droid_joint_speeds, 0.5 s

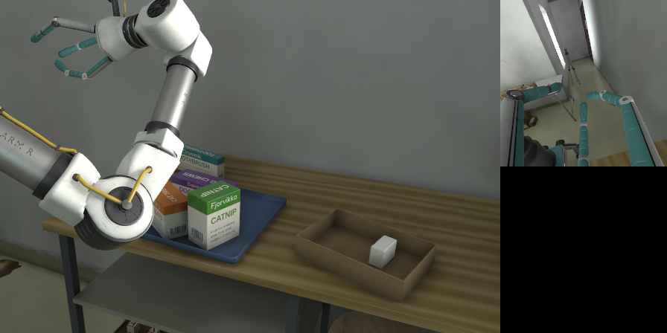R joints 24 45 14 108 -62 92 -95, 452 -191 344, 13 95 -30, 68 -30 -67, 42, tips 0 -56 199, 11 7 199, -11 7 199. Torso joints 258. Base. Camera -368 -848 510, 89 26 -38, 29 -96 4

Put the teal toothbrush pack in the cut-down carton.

[0.67, 0.27, -0.70, -0.17, -0.09, -0.05, 0.52, 0.76, 0.000, 0.000, 0.000, 0.000, 0.000, 0.000, 0.000, 0.000, 0.000, 0.000, 0.000, 0.000, 0.000]
